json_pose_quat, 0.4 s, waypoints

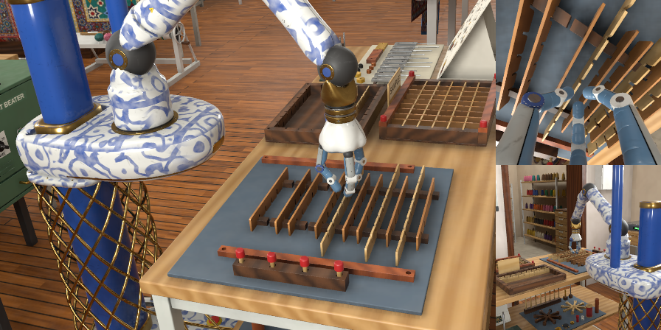R 562 -76 65, 1 0 -100, 100 1 1, 16, tips 0 -16 146, 14 8 147, -14 8 147. Base. Camera 871 -1140 671, -39 81 -44, 92 38 -12
{"arm": {"position": [0.562, -0.076, 0.065], "rotation": [0.004, 0.704, 0.710, 0.003], "gripper": 0.016, "thumb": [0.000, -0.016, 0.146], "index": [0.014, 0.008, 0.147], "middle": [-0.014, 0.008, 0.147]}, "base": [0.000, 0.000, 0.000]}

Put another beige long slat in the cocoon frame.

{"arm": {"position": [0.562, -0.076, 0.039], "rotation": [0.005, 0.704, 0.710, 0.003], "index": [0.014, 0.008, 0.146]}}
